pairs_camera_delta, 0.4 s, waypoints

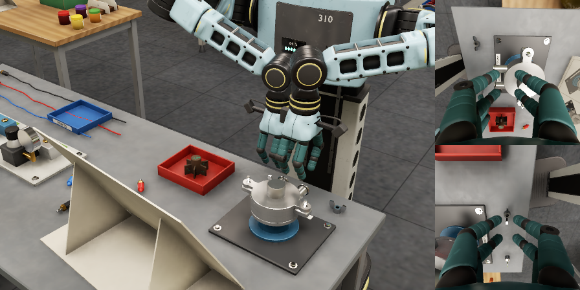R 141 30 1230, 2 85 52, 60 -43 67, 17, tips 18 -17 131, 19 17 131, -19 16 131, -19 -16 131. L 169 44 1069, 0 86 52, -60 42 -68, 23, tips 19 19 131, 19 -20 131, -19 -20 131, -19 20 131. Base. Camera 756, -1 -85 -52

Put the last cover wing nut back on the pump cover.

R: position x=+1 y=+0 z=+0 rotation rx=-0.1 ry=-0.1 rz=+0.0 grip=+1 thumb thumb_x=+0 thumb_y=+0 thumb_z=+0 index index_x=+0 index_y=+0 index_z=+0 middle middle_x=+0 middle_y=+0 middle_z=+0 ring ring_x=+0 ring_y=+0 ring_z=+0 | L: position x=+92 y=+14 z=+52 rotation rx=+0.4 ry=+0.4 rz=-0.1 grip=-23 thumb thumb_x=+0 thumb_y=-7 thumb_z=-3 index index_x=+0 index_y=+11 index_z=-3 middle middle_x=+0 middle_y=+10 middle_z=-3 ring ring_x=+0 ring_y=-10 ring_z=-3 | base forward=+0 left=+0 turn_left=+0.0
